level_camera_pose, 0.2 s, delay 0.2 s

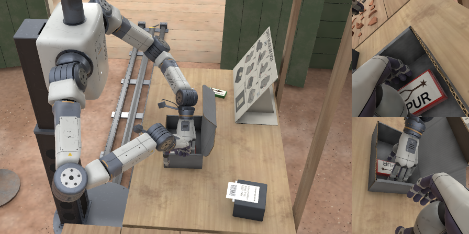R -8 1181 1118, 0 100 -1, 53 1 85, 55, tips 15 11 124, 21 82 126, 4 82 125, -13 82 122, -27 84 109. L 27 1312 1288, -1 100 0, 4 0 100, 81, tips 15 2 124, 21 -94 126, 4 -93 126, -12 -93 122, -28 -91 108. Base. Camera 2134, 0 66 75, 100 0 0
R498795529500600499553501585055t500500500i500500500m500500500r500500500l500500500 L507828572499600500504500600081t500500500i500500500m500500500r500500500l500500500 B500500500

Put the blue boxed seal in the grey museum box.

Ri500501500 L507826572t500499500i500499500m500498500r500498500l500498499
